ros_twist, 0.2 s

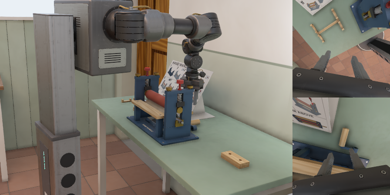R 559 -73 131, 0 1 -100, 34 -94 -1, 44. L 417 331 318, 0 0 -100, -79 -61 0, 58. Base. Camera -541 -1205 582, 57 78 -27, 81 -58 3

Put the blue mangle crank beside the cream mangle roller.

right_twist: {linear: {x: 0.096, y: -0.048, z: -0.206}, angular: {x: 0.01, y: -0.01, z: -1.39}}
right_gripper: {position: 0.044}
left_twist: {linear: {x: 0.000, y: 0.000, z: 0.000}, angular: {x: 0.00, y: 0.00, z: 0.00}}
left_gripper: {position: 0.058}
cmd_vel: {linear: {x: 0.000, y: 0.000}, angular: {z: 0.00}}
